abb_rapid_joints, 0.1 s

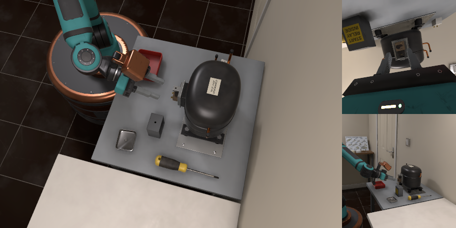R joints 34 -14 130 83 52 -107, 595 -154 109, 87 35 -36, -38 93 0, 42. Camera 876 -419 864, -24 27 -93, 79 61 -3
MoveAbsJ [34.3,-14.2,130.0,83.1,51.6,-107.2], vmax, fine, tool0;
g_MoveTo 42.3;

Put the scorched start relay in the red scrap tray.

MoveAbsJ [33.6,-14.1,130.3,84.6,51.5,-108.1], vmax, fine, tool0;
